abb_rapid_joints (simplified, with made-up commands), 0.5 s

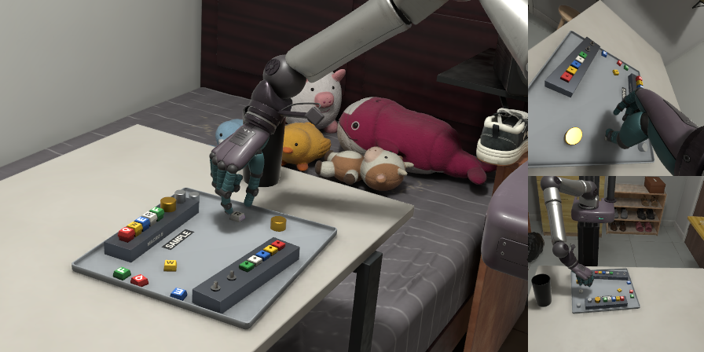R joints 33 71 38 73 2 45 -97, 615 10 49, 0 0 -100, 19 98 0, 18, tips 15 24 124, 15 70 125, 7 43 74, -10 40 66, -22 39 59. Torso joints 813. Base. Camera -109 1058 675, 49 -77 -41, -83 -56 5
MoveAbsJ [32.7,71.0,38.3,72.6,1.8,45.2,-97.2], v10, fine, tool0;
g_MoveTo 17.9;
Set_thumb [14.8,23.9,124.3];
Set_index [15.1,70.2,125.4];
Set_middle [6.6,43.3,74.0];
Set_ring [-9.7,40.3,65.7];
Set_little [-21.5,39.4,59.2];
Set_torso [812.8];
Set_base [0.0,0.0,0.0];

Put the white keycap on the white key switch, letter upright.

MoveAbsJ [29.5,79.4,38.3,57.1,-2.7,60.2,-107.0], v150, fine, tool0;
g_MoveTo 18.2;
Set_thumb [14.7,24.1,124.3];
Set_middle [6.6,43.4,74.2];
Set_ring [-9.7,40.3,65.5];
Set_little [-21.4,39.4,59.3];
